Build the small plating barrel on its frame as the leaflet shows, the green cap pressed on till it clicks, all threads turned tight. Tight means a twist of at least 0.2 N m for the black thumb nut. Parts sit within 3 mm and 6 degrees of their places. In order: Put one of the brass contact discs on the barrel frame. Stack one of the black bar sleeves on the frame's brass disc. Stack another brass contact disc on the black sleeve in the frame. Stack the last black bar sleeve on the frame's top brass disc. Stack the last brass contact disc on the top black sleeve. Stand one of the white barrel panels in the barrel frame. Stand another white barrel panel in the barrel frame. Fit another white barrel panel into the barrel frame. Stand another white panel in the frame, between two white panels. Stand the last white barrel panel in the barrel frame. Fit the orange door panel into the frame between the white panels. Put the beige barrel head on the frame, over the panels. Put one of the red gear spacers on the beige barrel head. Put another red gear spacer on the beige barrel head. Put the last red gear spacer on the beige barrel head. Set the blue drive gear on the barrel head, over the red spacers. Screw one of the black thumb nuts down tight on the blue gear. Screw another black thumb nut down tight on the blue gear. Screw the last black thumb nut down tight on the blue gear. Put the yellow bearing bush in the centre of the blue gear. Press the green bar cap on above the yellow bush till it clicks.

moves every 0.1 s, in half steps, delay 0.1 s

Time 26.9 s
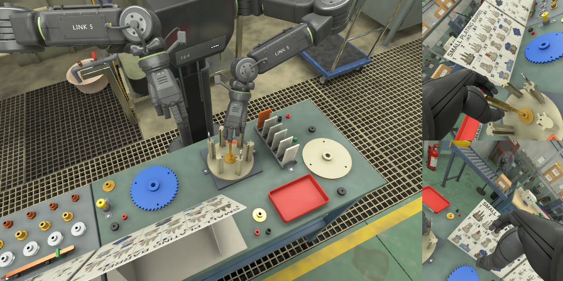C556 R476614345500600500539500408053t513506605i520570606m505573605r491533556l482533550e389573376 L507658365500600500529500596028t512481605i519440605m506440605r492466555l482468550e580597421

R605590485t500513500i500490500m500488500e608484450 L537430509500490500500
R604594478t500509500i500494500m500495500e615494449 L565442516500484500500
R602596472t500503500i500496500m500495500e616508451 L598452523500478500500
R600596466t500499500m500499500e616522451 L622460527500474500500
R596598461t500506499i500495499m500495499r500501499e613534453 L640472531500472500500
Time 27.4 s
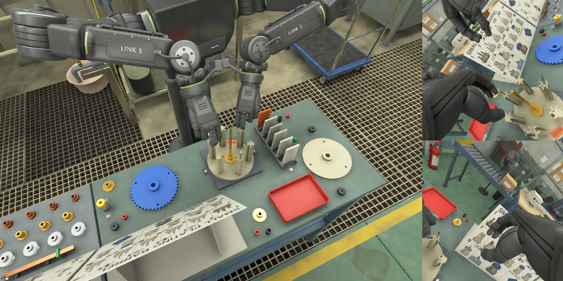C556 R495632341499600501539501408027t513519605i520558606m505560605r491533556l482533550e410570367 L518646366500600499520501598029t512482605i519440605m505440605r492466555l482468550e585590429

R593598454t500502500i501500500m500498500r500501500e611544457 L646484532500470500500
R588600447t500505499i500498499m500497499r500500499e605554462 L643498531502470499500
R584600442t500499500i500502500m500501500r500500501e601562467 L633510529502472499500
R580600436m500501500e598570473 L611520526502476499500
R576598431e594576478 L583524519502482499500
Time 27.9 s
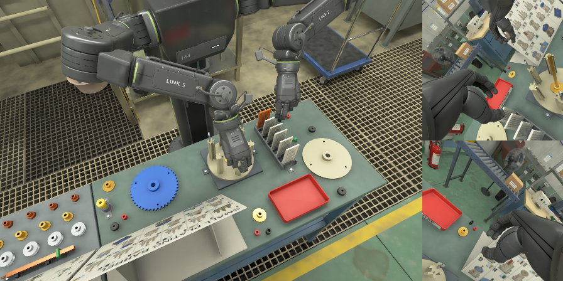C556 R513651331499600501539501408021t513523604i520556605m505557605r491534555l482533550e431578359 L546644372499600500501500600029t512482605i519440605m505440605r492466555l482468550e597591449

R572598427e591584483 L551520514502488499500
R569598422e587592488
R562596417e585596495
R556592412r500500499e581608500
R547586411e569618507
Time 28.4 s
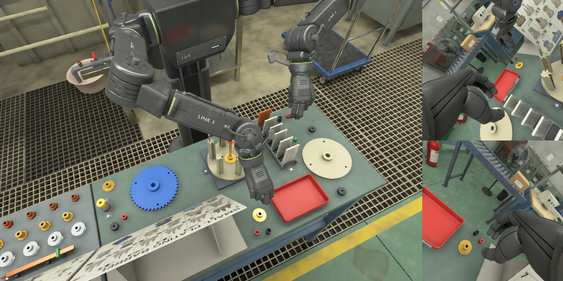C556 R528670316499600501540501408023t513521604i520557605m505558605r491534556l482533550e449594355 L555647374500600500494500600029t512482605i519440605m505440605r492466555l482468550e600594457

R540578414e565628516
R527566426
R515552441
R505532461
hold
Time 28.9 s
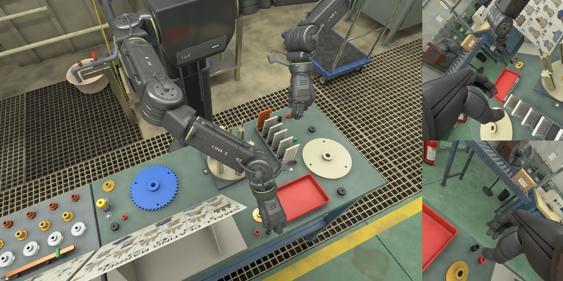C556 R535684301499600501540501408024t513521604i520557605m505558605r491534555l482533550e462615358 L555647374500600500494500600029t512482605i519440605m505440605r492466555l482468550e600594457

hold
R496500498
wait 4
L496498501
R494496502 L494498499
hold
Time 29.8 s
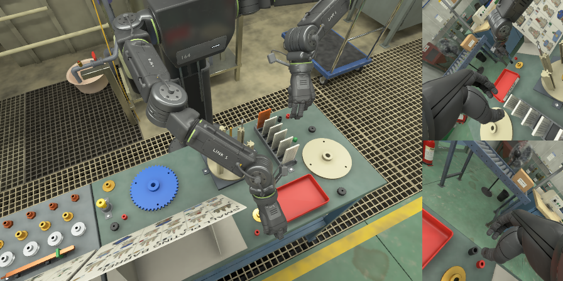C556 R535686299500600500540500408024t513521604i520557605m505558605r491534555l482533550e464618359 L555647374500600500494500600029t512482605i519440605m505440605r492466555l482468550e600594457

L494498499
hold
hold
hold
R495516504
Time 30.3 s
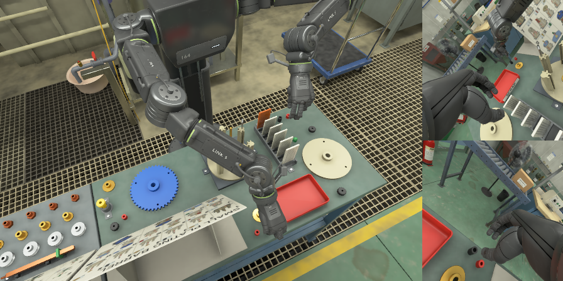C556 R535685299500600500540500408024t513521604i520557605m505558605r491534555l482533550e464618359 L554647374500600500494500600029t512482605i519440605m505440605r492466555l482468550e599594456

R495536504
R494558505
R495570504
R495568504
R495560504
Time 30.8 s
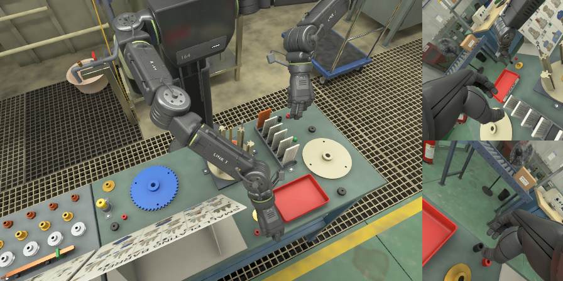C556 R534694299500600500540500408024t513521604i520557605m505558605r491534555l482533550e466623361 L554647374500600500494500600029t512482605i519440605m505440605r492466555l482468550e599594456

R495544504
R495530504t500502500i500498500m500498500
R497518502t500504500i500496500m500496500
Rt500504500i500496500m500496500
Rt500504500i500496500m500496500
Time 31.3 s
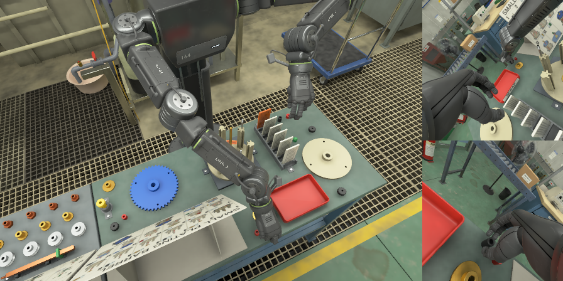C556 R534702299500600500540500408019t513524604i520555605m505555605r491534555l482533550e470630365 L554647374500600500494500600029t512482605i519440605m505440605r492466555l482468550e599594456

Rt500503500i500496500m500496500
Rt500503500i500496500m500496500
Rt500503500i500495500m500495500
R495498504t500499500i500495500m499500500
Rm500501500
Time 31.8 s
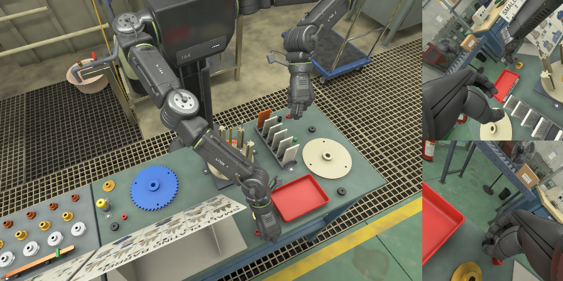C556 R534703299500600500540500408010t513527605i520549606m505551606r491534555l482533550e470631365 L554647374500600500494500600029t512482605i519440605m505440605r492466555l482468550e599594456

Rt500505499i499499499m500498499
Rt501512497i499499499m500495498r500500498l501500498
Rt500507499m500496499
R495498506t500504499i500498499r500500497
Rt500504499i500497499l500500498
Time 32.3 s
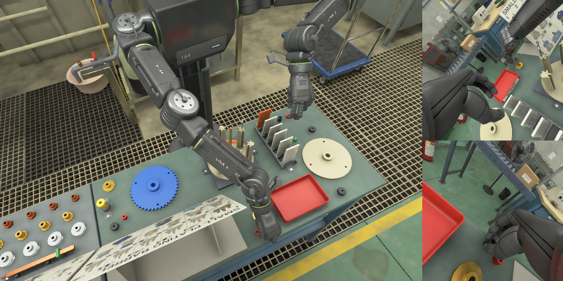C556 R534703299500600500540500408008t513528604i520548605m505551605r492534554l482533548e470631365 L554647374500600500494500600029t512482605i519440605m505440605r492466555l482468550e599594456

Rt500506498m500495498r500500498
Rr500500498l500500498
Rt500507498i499497499m500495498r500500498l501501498
Rr500500498
Rr500501498
R495488504500498500500t500508498m499494498l500501499
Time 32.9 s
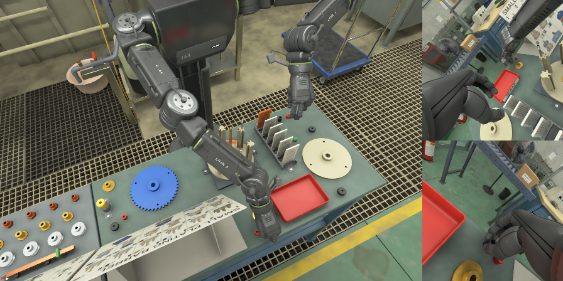C556 R534703299500600500540500408008t513528604i520546605m506550605r492534550l483534545e470631365 L554647374500600500494500600029t512482605i519440605m505440605r492466555l482468550e599594456

R494472505r500501498
R491452515500492500500l500501499
R485436529500486500500r500501499e437428455
R476422551502478499500m500494497r500501499l500500499
R467408571502470499500t499509497m500493497
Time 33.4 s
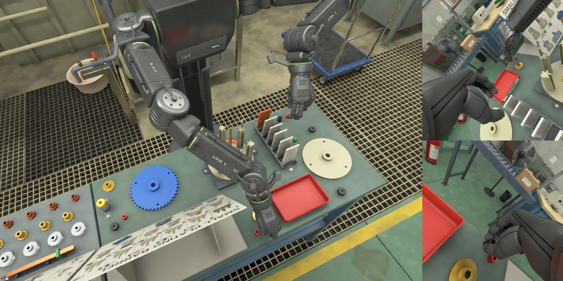C556 R534696301500600499544499410007t513529604i519546605m505550606r492535548l482535544e465625360 L554647374500600500494500600029t512482605i519440605m505440605r492466555l482468550e599594456

R460400586502466499500
R458396593503464500500
R456396597503462500500e407412484
R457398599503462500500
R457400601503462500500
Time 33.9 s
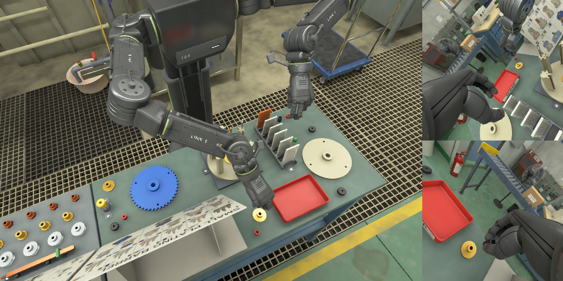C556 R527677317501600499563499422007t513529604i519546605m505550605r492536547l482535543e445606353 L554647374500600500494500600029t512482605i519440605m505440605r492466555l482468550e599594456

R458404603503462500500
R457404604501462502500e425436510
R455406605501462502500e428440515
R453408607501462502500e432440520
R456412610503462500500
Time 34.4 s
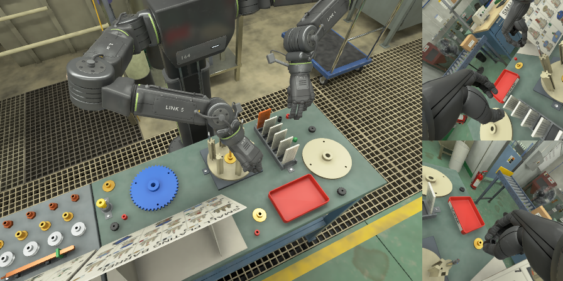C556 R519658337501600499580499440007t513529604i519546605m505550605r492536547l482535543e429593353 L554647373500600500494500600029t512482605i519440605m505440605r492466555l482468550e599594456

R456420610503462500500
R456428610504462502500
R457446601502466503500t498509497
R463466589501472502500
R469492572501476502500e476496508
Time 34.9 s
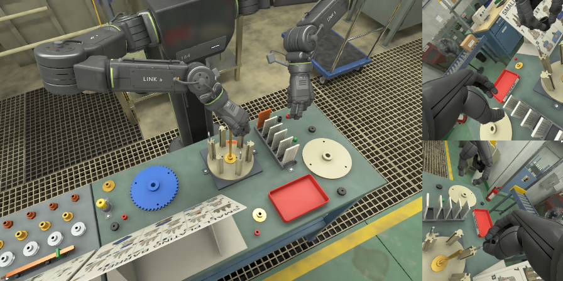C556 R510644359500600499593499463006t513529604i519546604m505550606r492536547l482535543e414584358 L554647374500600500494500600029t512482605i519440605m505440605r492466555l482468550e599594456

R479516551501480502500e488506501
R486526531e496508498
R494522515503492500500t498509497i500499500m500492496
hold
hold
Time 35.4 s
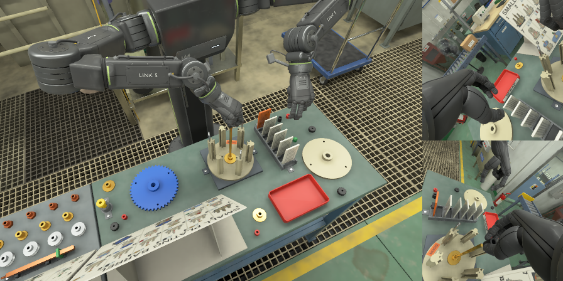C556 R507647365500600500596500471007t512529604i520546605m505550605r492536547l482535543e412585358 L554647373500600500494500600029t512482605i519440605m505440605r492466555l482468550e599594456

R498500504
hold
hold
R501502504
R502506506
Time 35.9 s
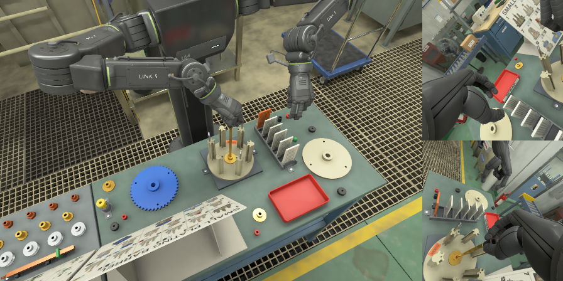C556 R507647365500600501596500472007t512529604i520546605m505550605r492536547l482535543e412585358 L554647374500600500494500600029t512482605i519440605m505440605r492466555l482468550e599594456

R502510506
R499512506
R500514503
R500516500
R500514500
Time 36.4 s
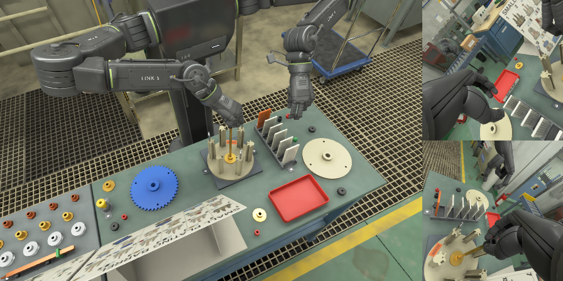C556 R507649366500600501596500472007t512529604i520546605m505550605r492536547l482535543e413586358 L554647374500600500494500600029t512482605i519440605m505440605r492466555l482468550e599594456

R498514501
R498520504
R498528504
R498540504
R497548502
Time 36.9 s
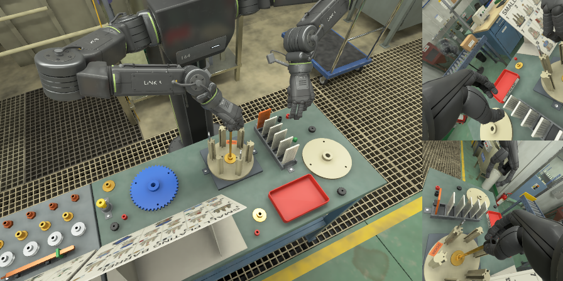C556 R508653366500600501596500472007t512529604i520546605m505551605r492536547l482535543e414588357 L554647374500600500494500600029t512482605i519440605m505440605r492466555l482468550e599594456

R497558502
R497562502e511534489
R497556502
R497546502
R497534502
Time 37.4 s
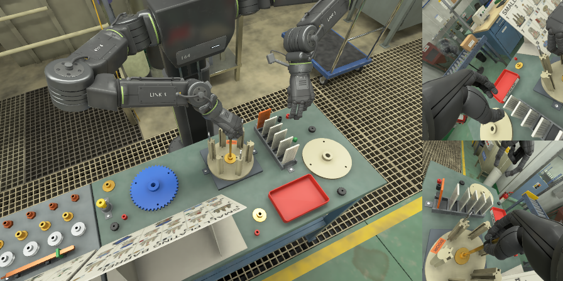C556 R507665366500600501596500472007t512529604i520546605m505551605r492536547l482535543e416595354 L554647373500600500494500600029t512482605i519440605m505440605r492466555l482468550e599594456

R498524501
hold
R498508501t500506498m500493497
Rt500502499i500499500m500498499
R498502504t500499500i500501500m500501500
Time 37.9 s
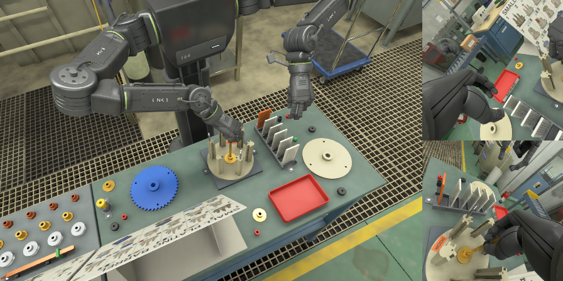C556 R507668366500600501596500472007t512529604i520546605m505551605r492536547l482535543e417598354 L554647374500600500494500600029t512482605i519440605m505440605r492466555l482468550e599594456

Rt500499500i500502500m500501500
Rt500498500i500503500m500502500
R498500501t500498500i500503500m500502500
Rt500495500i500508500m500505499r500500501l500500501
Ri500508500r500499504l501498502
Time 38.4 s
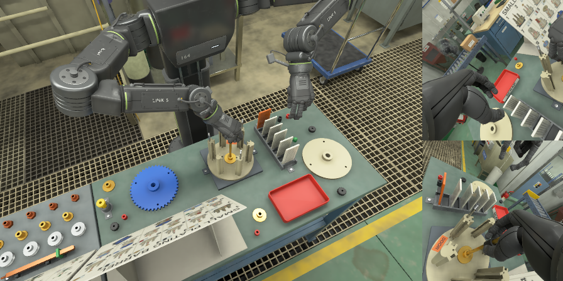C556 R507669366500600501596500472013t512526604i520549605m505554606r492536547l482535543e417598354 L554647374500600500494500600029t512482605i519440605m505440605r492466555l482468550e599594456

Rt501496500m500502500r500499503l500499504
Rr500499506l500499503
Rr500499504
R501500502r500499504l500500501
Rl500500501
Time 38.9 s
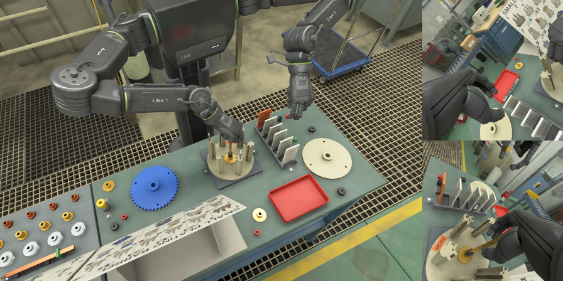C556 R507669366500600501596500472022t512522604i520556605m505557605r492534554l482533547e417598354 L554647373500600500494500600029t512482605i519440605m505440605r492466555l482468550e599594456

Rl500500501
Rl500500501
Rl501500502
Ri500501501
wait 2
R498480501 L493508488
R498460501 L485518471
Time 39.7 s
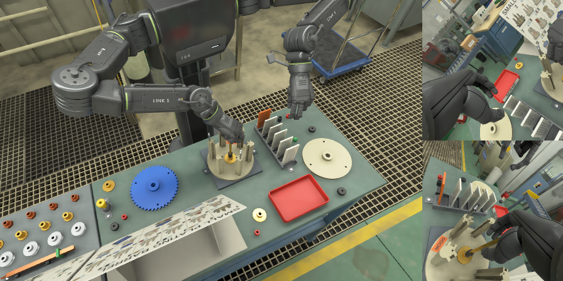C556 R508669366500600501596500472023t512522604i520557606m505557605r492533555l482533550e417598354 L554647373500600500494500600029t512482605i519440605m505440605r492466555l482468550e599594456

R500430500 L476534446
R498406501t500497501i500502500m500503500e486436518 L468548426
R494390499i500503500 L461560407
R486386495500502500500t500498500 L454568394
R468402484500504500500 L449574385e440538382
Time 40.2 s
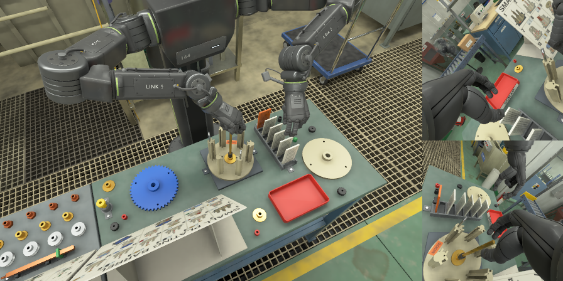C556 R508654365500600500596500471028t512519605i520560606m505559605r492533555l482533550e415590356 L549655361500600501494499600029t512482605i519440605m505440605r492466555l482468550e596596444

R444426473500506500500 L447576382e429538385
R417458458500508500500 L447576382
R394484448500510500500e389528540 L447576382
R380508443500512500500 L448576381
R372526442500512500500 L450576382
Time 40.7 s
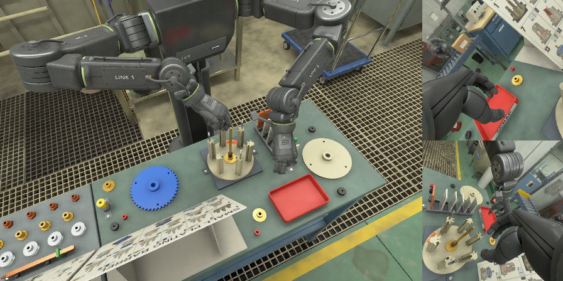C556 R494642358501600500594499467029t512519604i520560606m505560605r492533555l482533550e400586363 L539670338500600502494498600029t512482605i519440605m505440605r492466555l482468550e582604422

R370542443501512502500 L452574388
R368552447500510503500 L455566396
R371556451500510503500 L463554412
R371560453500512503500 L473542432
R371562458500512503500 L484526459
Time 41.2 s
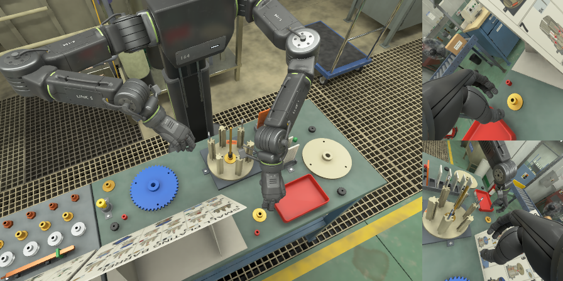C556 R469651347501600501592499460029t512519604i520560606m505560605r492533555l482533550e377600375 L531683316500600502494498600029t512482605i519440605m505440605r492466555l482468550e562617406

R371564461498512501500 L493512481
R372566465498512501500 L498504494
R370566469498512501500
R369566475500512503500
R367568479500512503500e469542577
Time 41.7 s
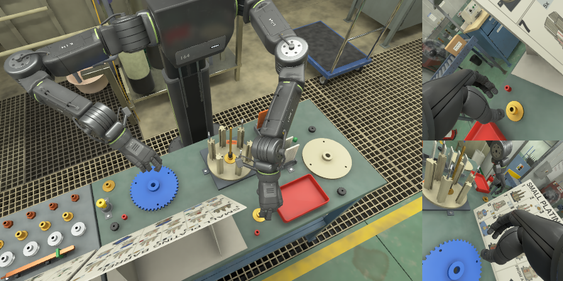C556 R444664339501600500588499453029t512519604i520560606m505560605r492533555l482533550e364613392 L529686312500600500494500600029t512482605i519440605m505440605r492466555l482468550e554621404

R367568484500512503500
R367566491498510501500
R367564501501510502500
R366562510500510503500e485530572
R372556521500512503500e489532574
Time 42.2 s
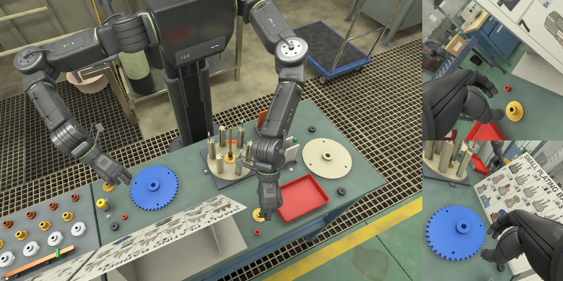C556 R417677336501600500584499446029t512519604i520560606m505560605r492533555l482533550e358620408 L529686312500600500494500600029t512482605i519440605m505440605r492466555l482468550e554621403

R382548530498510501500
R404536536500510500500
R426524535
R454514525
hold
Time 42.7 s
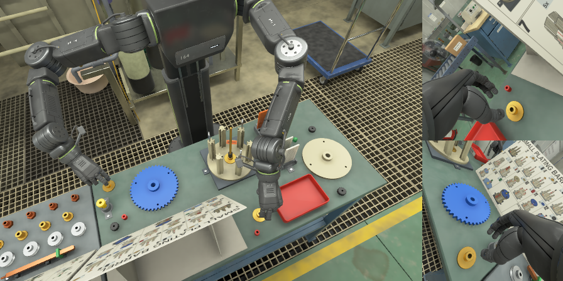C556 R396686342501600500581499441029t512519604i520560606m505560605r492533555l482533550e357626423 L529686312500600500494500600029t512482605i519440605m505440605r492466555l482468550e554621403

hold
hold
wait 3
R502496503 L504498505
hold
L504498505
